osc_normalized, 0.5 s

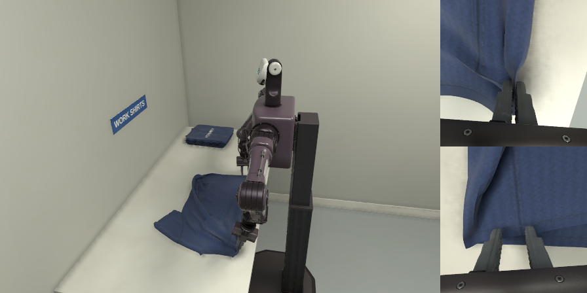R 223 -313 830, 0 0 -100, 97 23 0, 28. L 163 295 827, 31 0 -95, -95 1 -31, 4. Base. Camera -23 1327 1909, 21 -86 -47, -97 -22 -4

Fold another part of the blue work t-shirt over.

[0.058, 0.018, -0.082, 0.001, 0.003, 0.035, 0.49, 0.000, 0.000, 0.000, 0.000, 0.000, 0.000, 1.00, 0.000, 0.000, 0.000]
